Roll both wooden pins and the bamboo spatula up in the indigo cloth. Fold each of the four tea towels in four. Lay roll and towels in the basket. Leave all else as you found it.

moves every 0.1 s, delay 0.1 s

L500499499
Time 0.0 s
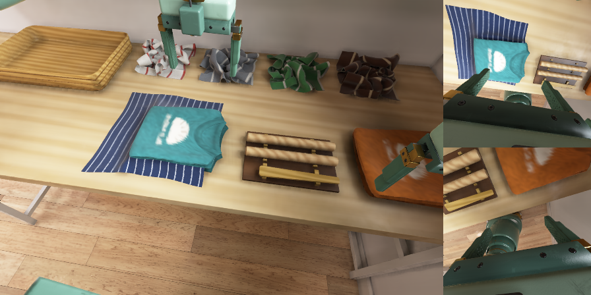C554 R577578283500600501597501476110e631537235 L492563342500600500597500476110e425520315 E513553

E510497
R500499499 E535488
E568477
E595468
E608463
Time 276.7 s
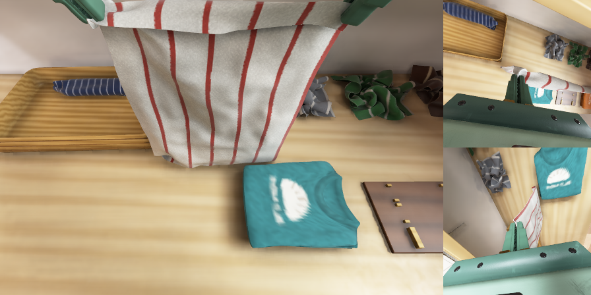C555 R533526309484588544491543410002e610491263 L467526310518588544598483495003e390506280 E500554

hold
hold
hold
hold
R500490497501500500500 L500490498501500501500
R499481495e497495498 L501480495
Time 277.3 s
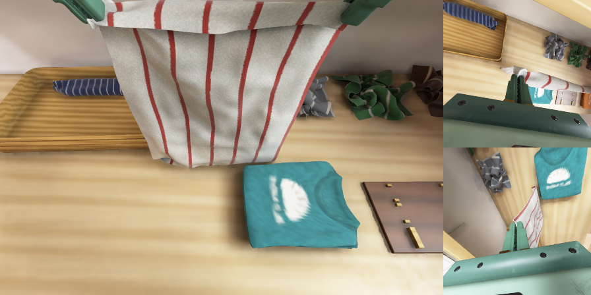C555 R533526309484588544491543410002e610491263 L467526310518588544598483495003e390506280 E500554

R499477492502500499500e496496501 L501476492502500500500
R499477490e496497502 L501476491
R498477490501500500500e496496500 L501476490501500500500
R499476489502500500500e495494498 L501476488502500500500
R499476487e495494498 L501476486
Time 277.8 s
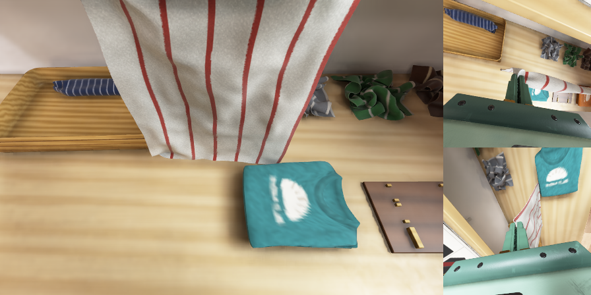C555 R532514305484587546491545411002e608489263 L468514306517587546598483494003e392498277 E500554

R499475485502500500500e495493497 L501475485502500500500
R500474483503500500500e495493497 L500474484502500500500
R500476483e494494500 L500476483502500500500
R499486489e495497502 L500485488
R499496497 L500495496
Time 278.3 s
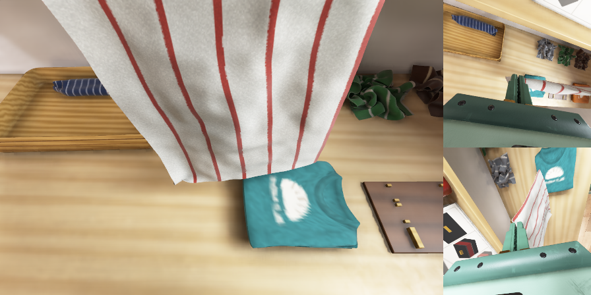C555 R532500296484585550491549413002e605486262 L468500298517585549598484494003e394489270 E500554

hold
hold
R501499498501500500500
hold
hold
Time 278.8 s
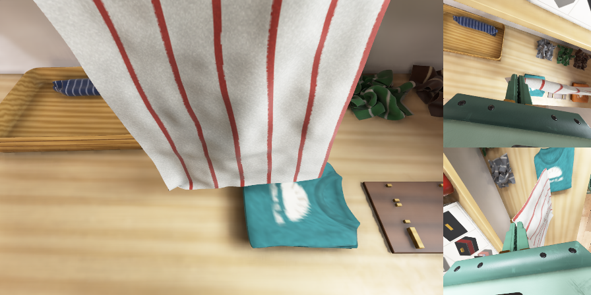C555 R532499295484585550491549413002e605485262 L468499297517585549598484494003e394488269 E500554

hold
hold
hold
hold
hold
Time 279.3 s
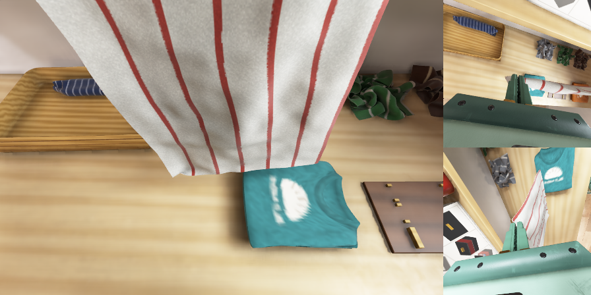C555 R532499295484585550491549413002e605485262 L468499297517585549598484494003e394488269 E500554

hold
hold
hold
hold
hold
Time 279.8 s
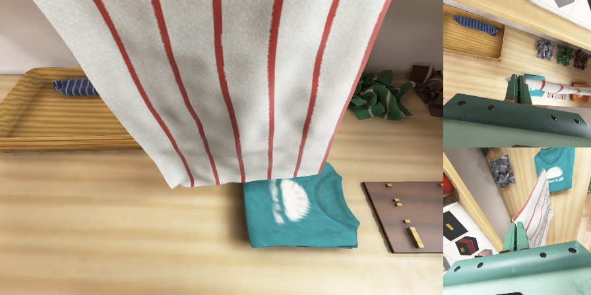C555 R532499295484585550491549413002e605485262 L468499297517585549598484494003e394488269 E500554

hold
hold
hold
hold
hold
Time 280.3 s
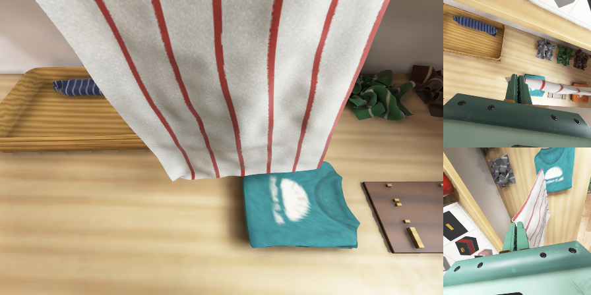C555 R532499295484585550491549413002e605485262 L468499297517585549598484494003e394488269 E500554

hold
B500501500
B499506500
B497514500
R497499499 B495521500
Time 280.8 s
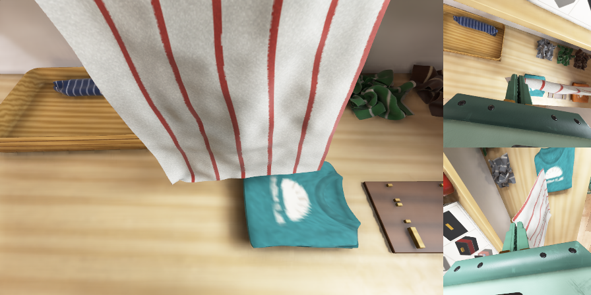C555 R532499295484585550491549413002e604485262 L468499297517585549599484494003e393488269 E500554

B493528500
B492535499
B491540499
B490545500
B489549500
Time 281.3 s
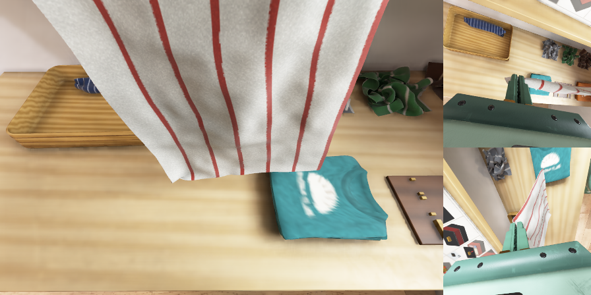C555 R532499295484585550491549413002e605485262 L468499297517585549598484494003e394488269 E500554

B489550500
B489550500
B489550499
B489549499
B489545500
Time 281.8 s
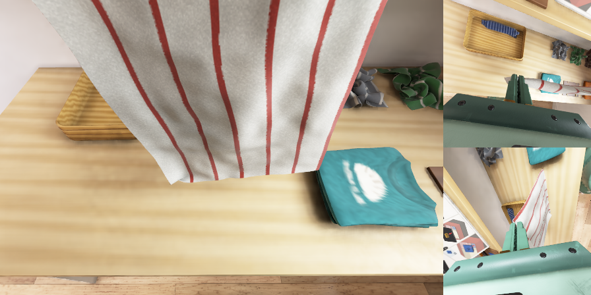C555 R532499295484585550491549413002e605485262 L468499297517585549598484494003e394488269 E500554

B490541500
B492535500
B494529500
B495522500
B497514500
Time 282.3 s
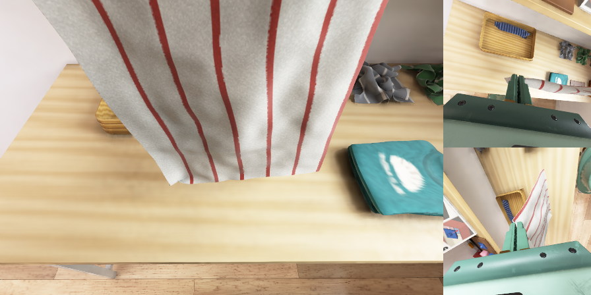C555 R532499295484585550491549413002e605485262 L468499297517585549598484494003e394488269 E500554

hold
hold
hold
hold
hold
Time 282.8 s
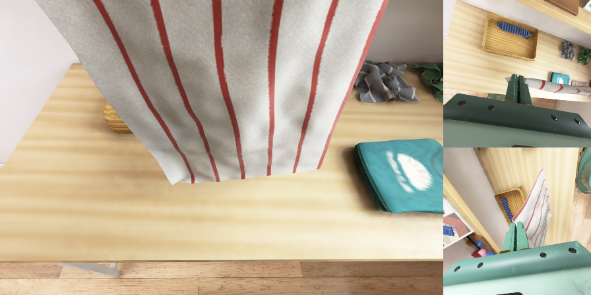C555 R532499295484585550491549413002e605485262 L468499297517585549598484494003e394488269 E500554

hold
hold
hold
hold
hold
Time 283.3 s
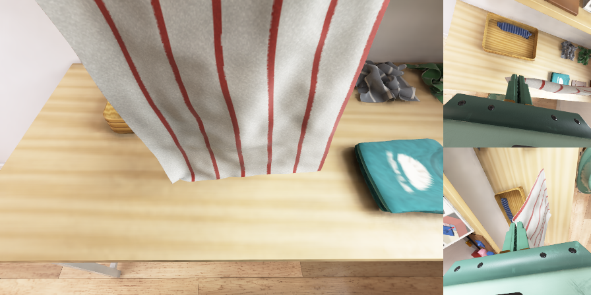C555 R532499295484585550491549413002e605485262 L468499297517585549598484494003e394488269 E500554

hold
hold
hold
hold
hold
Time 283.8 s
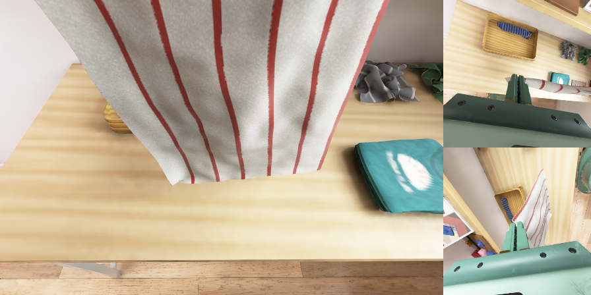C555 R532499295484585550491549413002e605485262 L468499297517585549598484494003e394488269 E500554

hold
hold
R500500498 L500500498
R499503491 L500500491
R499505484501500499500 L500501483501500501500e496492486
R499507482 L499502481e494489478
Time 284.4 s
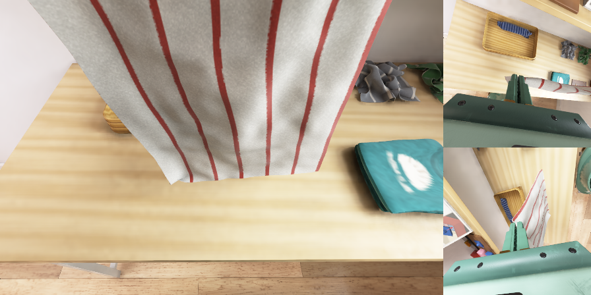C555 R532500293484585550491549414002e605485261 L468500294517585550598484494003e394487268 E500554

R498509484501501499500 L499502484501499501500e494489477
R498511488 L499504488e495492482
R499511491501500499500 L499506491e496496488
R499513494 L499506493501500501500e498500495
R499514495 L500507494e499502502
